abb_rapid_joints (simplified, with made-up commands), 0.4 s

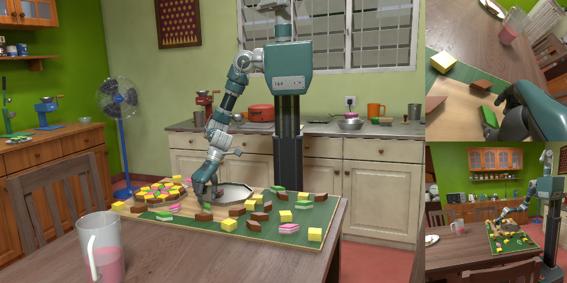R joints 2 27 -15 105 -2 -74 51, 493 -255 808, 0 0 -100, 87 -50 0, 28, tips 15 17 124, 15 76 125, 6 44 74, -10 40 66, -21 39 59. Torso joints 780. Base. Camera 1658 109 1302, -94 -27 -22, -26 96 -6
MoveAbsJ [2.1,26.7,-15.0,104.5,-2.0,-74.5,51.4], v10, fine, tool0;
g_MoveTo 27.6;
Set_thumb [14.8,17.4,124.4];
Set_index [15.5,76.2,125.2];
Set_middle [6.1,43.8,74.2];
Set_ring [-9.6,40.4,66.3];
Set_little [-21.0,39.4,59.4];
Set_torso [779.8];
Set_base [0.0,0.0,0.0];

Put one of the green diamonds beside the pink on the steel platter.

MoveAbsJ [1.8,27.1,-15.1,104.0,-1.3,-72.9,50.8], v10, fine, tool0;
g_MoveTo 26.3;
Set_thumb [14.9,19.9,124.4];
Set_index [15.0,74.2,125.1];
Set_middle [6.1,43.9,74.3];
Set_ring [-9.6,40.4,66.0];
Set_little [-21.6,39.4,58.9];
Set_base [0.0,0.1,0.0];
